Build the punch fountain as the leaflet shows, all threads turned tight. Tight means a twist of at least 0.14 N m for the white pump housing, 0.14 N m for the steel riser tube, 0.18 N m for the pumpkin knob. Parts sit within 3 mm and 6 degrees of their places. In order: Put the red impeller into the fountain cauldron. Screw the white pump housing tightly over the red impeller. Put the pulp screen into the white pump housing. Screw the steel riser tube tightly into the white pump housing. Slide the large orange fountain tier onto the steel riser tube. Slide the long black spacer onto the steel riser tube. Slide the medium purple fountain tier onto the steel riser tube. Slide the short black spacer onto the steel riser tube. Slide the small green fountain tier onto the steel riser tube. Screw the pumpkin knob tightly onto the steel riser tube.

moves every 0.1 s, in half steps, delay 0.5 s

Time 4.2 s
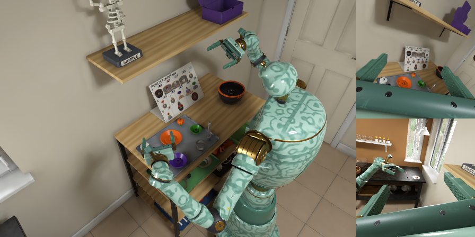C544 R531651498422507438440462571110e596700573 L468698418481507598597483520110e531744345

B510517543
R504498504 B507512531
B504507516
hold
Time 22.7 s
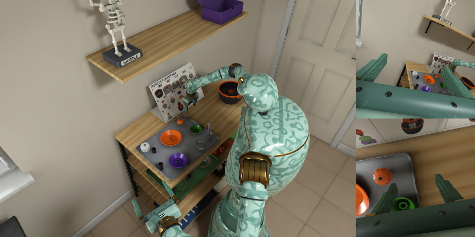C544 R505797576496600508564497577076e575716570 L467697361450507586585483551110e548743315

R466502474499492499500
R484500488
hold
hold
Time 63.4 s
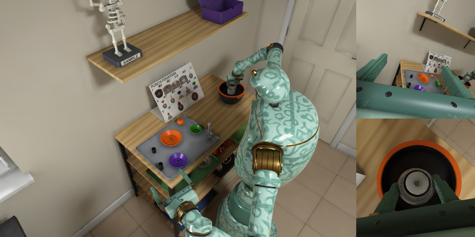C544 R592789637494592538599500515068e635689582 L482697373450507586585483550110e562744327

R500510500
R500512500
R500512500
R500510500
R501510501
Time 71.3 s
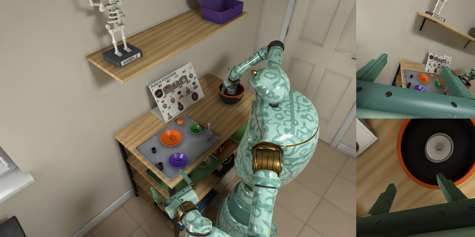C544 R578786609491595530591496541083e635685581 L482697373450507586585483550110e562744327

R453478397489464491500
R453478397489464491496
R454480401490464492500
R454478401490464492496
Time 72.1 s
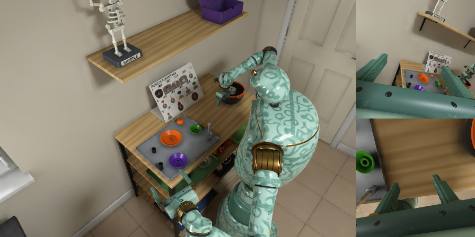C544 R558777566492599512558495581067e627701585 L482697373450507586585483550110e562744327

R457484404493474493500
R462494416496480496496
R473510440496490498500
R486518467497498500496
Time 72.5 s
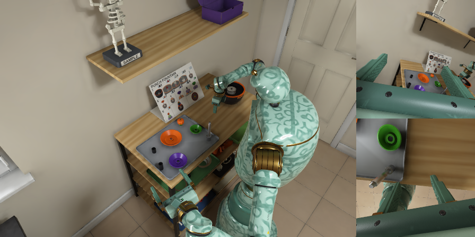C544 R548772545496600505538497593059e610722585 L482697373450507586585483550110e562744327

R495514486
R499504499500500500496
R500500500
R500498500500500500496
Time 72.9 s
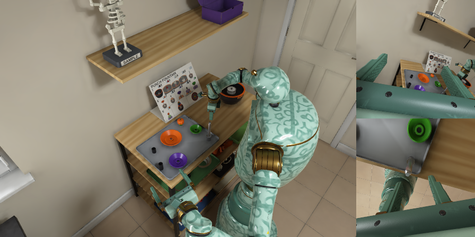C544 R540771528499600501524499597051e590730579 L482698373450507586585483550110e562744327

R500502500499500501495
R498516504
R497528505
R497536503
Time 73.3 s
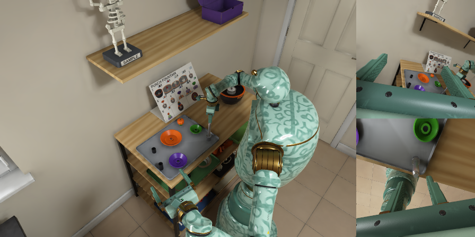C544 R540773526500600501524499597043e588732578 L482697373450507586585483550110e563744327

R499540501
R499542501
R500540500501500501500e513532488
R500540500
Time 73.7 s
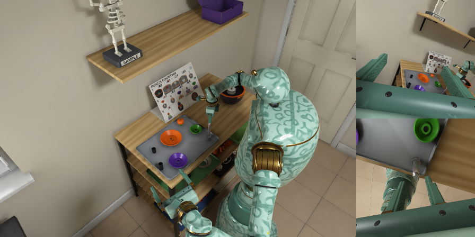C544 R539776527499600500524500597038e590734577 L482697373450507586585483550110e563744327

R500540500
R501534501
R503524500
R500512500
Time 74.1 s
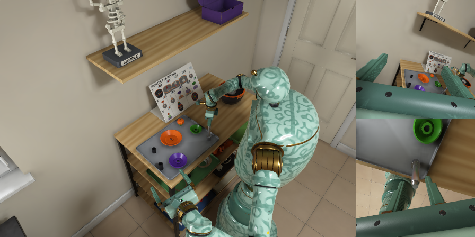C544 R539784527499600500524500597038e592740575 L482698373450507586585483550110e562744327

hold
hold
R501498499500500500462
hold
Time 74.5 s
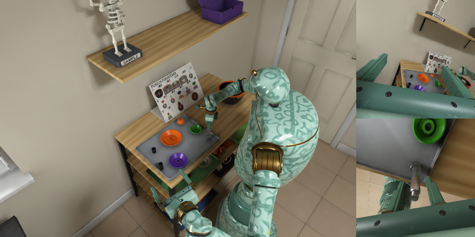C544 R539792527499600501524500597038e595744573 L482697373450507586585483550110e562744327

hold
hold
hold
hold
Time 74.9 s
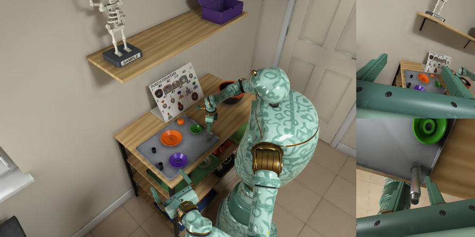C544 R539792527499600501524500597024e595744573 L482698373450507586585483550110e562744327

hold
Re492476512
Re485456522
Re480448523
Re480450520
Re482452516
Re482454513
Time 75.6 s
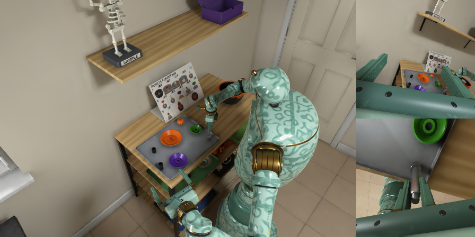C544 R539792527499600501524500597017e594743574 L482697373450507586585483550110e562744327

Re481454512
Re483460508
hold
hold
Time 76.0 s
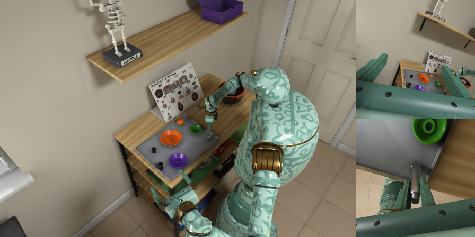C544 R539792527499600501524500597017e590732578 L482697373450507586585483550110e562744327

hold
hold
R500484500
R500462500
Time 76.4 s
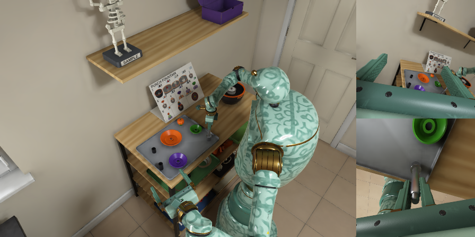C544 R539792527499600501524500597017e587725580 L482697373450507586585483550110e562744327

R503434503500502500500
R508418512500506500500
R522430542500514500500
R537452577499520499500
R547472597499524499500
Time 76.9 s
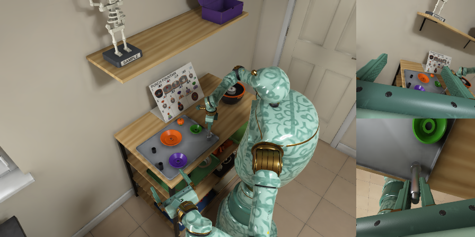C544 R539790527499600501524500597017e587723580 L482698373450507586585483550110e562744327

R550480600501526499500
R550484600501528499500
R547484600501530499500
R547484600500530500500
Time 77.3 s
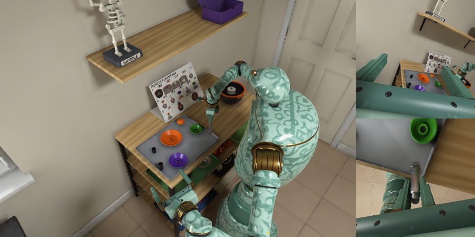C544 R542776533499600501531500595017e597714585 L482698373450507586585483550110e562744327

R550484600501530501500
R550484600503532500500
R548484602501532499500
R547484600500532500500e553484482
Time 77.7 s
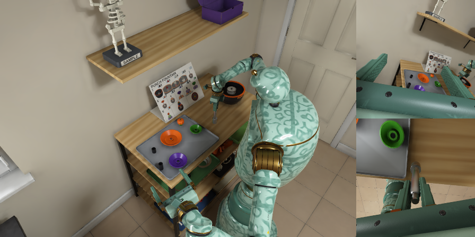C544 R552772554500600500548500587017e619706586 L482697373450507586585483550110e562744327

R548484602500532500500e546492483
R550484600501530499500
R548482602501530499500
R548484602501530499500
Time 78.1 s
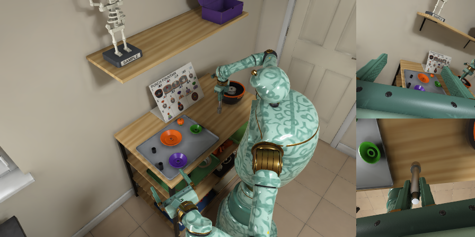C544 R562768575499600501567500574017e635699583 L482697373450507586585483550110e562744327

R547484600503528500500
R548484602503526500500
R548484602500526500500
R547488597500524500500
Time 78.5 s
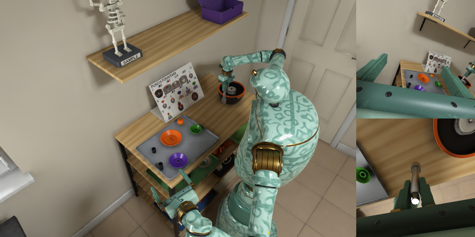C544 R573765596500600500582500557017e643697580 L482697373450507586585483550110e562744327

R543494590503518500500
R532504568
R520512544
R507512520501500499500
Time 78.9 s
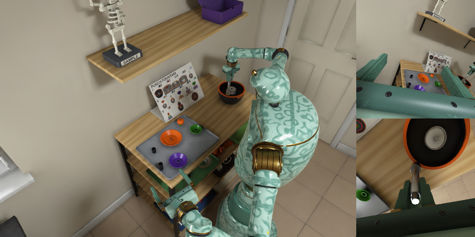C544 R583762618500600500592500539017e644697579 L482697373450507586585483550110e562744327

hold
hold
hold
hold
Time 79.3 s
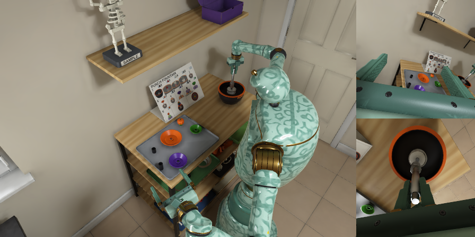C544 R592762634500600500596500529017e640698581 L482697373450507586585483550110e563744327

hold
R499502499
R499506499
R500508500
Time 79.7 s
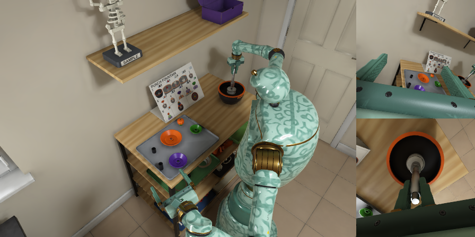C544 R592763636500600501596500529017e640698581 L482697373450507586585483550110e563744327

R500508500
R500508500
R500510500
R501510499
R501508499
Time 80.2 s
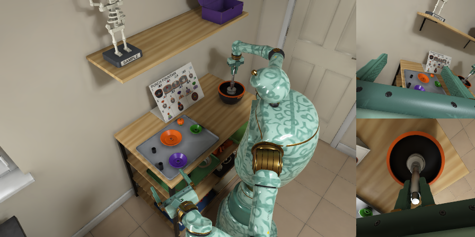C544 R592764636500600501596500529017e639698581 L482697373450507586585483550110e563744327

R500506500
R500508500
R500510500
R500508500
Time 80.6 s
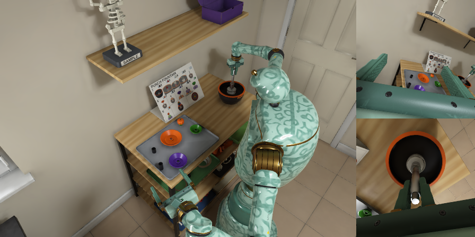C544 R592767636500600501596500529017e639699582 L482697373450507586585483550110e563744327

R501498501
hold
hold
hold
